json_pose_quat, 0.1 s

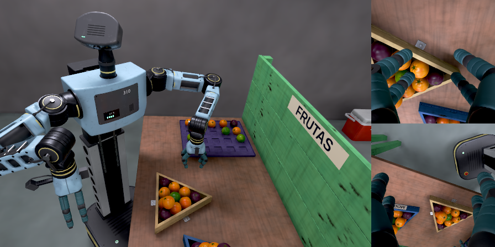R 402 -317 324, 0 0 -100, -96 29 0, 112, tips 19 -66 131, 19 66 131, -19 66 131, -19 -66 131. L 401 200 153, 1 -1 -100, 63 77 0, 53, tips 19 34 131, 19 -35 131, -19 -35 131, -19 34 131. Base. Camera 891 -398 928, -56 59 -58, 68 73 8
{"right": {"position": [0.402, -0.317, 0.324], "rotation": [0.002, -0.594, 0.804, 0.000], "gripper": 0.112, "thumb": [0.019, -0.066, 0.131], "index": [0.019, 0.066, 0.131], "middle": [-0.019, 0.066, 0.131], "ring": [-0.019, -0.066, 0.131]}, "left": {"position": [0.401, 0.200, 0.153], "rotation": [0.006, 0.336, 0.942, -0.002], "gripper": 0.053, "thumb": [0.019, 0.034, 0.131], "index": [0.019, -0.035, 0.131], "middle": [-0.019, -0.035, 0.131], "ring": [-0.019, 0.034, 0.131]}, "base": [0.000, 0.000, 0.000]}

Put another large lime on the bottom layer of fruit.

{"right": {"rotation": [0.001, -0.594, 0.804, -0.001]}, "left": {"position": [0.368, 0.260, 0.147], "rotation": [0.001, 0.336, 0.942, 0.000], "thumb": [0.019, 0.035, 0.131], "ring": [-0.019, 0.035, 0.131]}}
